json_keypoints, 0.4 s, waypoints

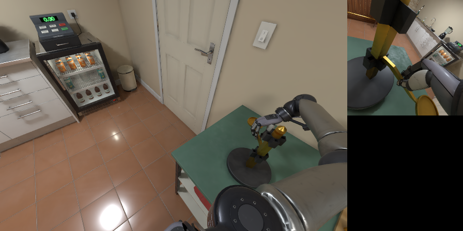R 175 -564 137, -15 22 -96, 75 66 4, 2, tips 12 31 105, 18 46 106, 4 46 105, -11 43 101. Base. Head -37 46. Camera 114 -52 640, 56 -41 -72, -60 -80 0
{"arm": {"points": [193.2, -590.9, 252.4, 167.0, -571.4, 136.3, 183.8, -556.7, 137.2], "thumb": [11.8, 31.1, 105.0], "index": [17.7, 46.3, 106.1], "middle": [3.8, 45.7, 105.1], "ring": [-11.2, 43.1, 101.5]}, "base": [0.0, 0.0, 0.000], "head": [-0.641, 0.802]}

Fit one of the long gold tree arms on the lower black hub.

{"arm": {"points": [192.5, -590.4, 252.0, 165.9, -571.5, 135.9, 183.6, -556.0, 136.8], "thumb": [11.5, 29.4, 105.0], "index": [17.6, 48.0, 106.1], "middle": [3.7, 47.5, 105.0], "ring": [-11.3, 44.8, 101.7]}, "base": [0.0, 0.1, 0.000]}
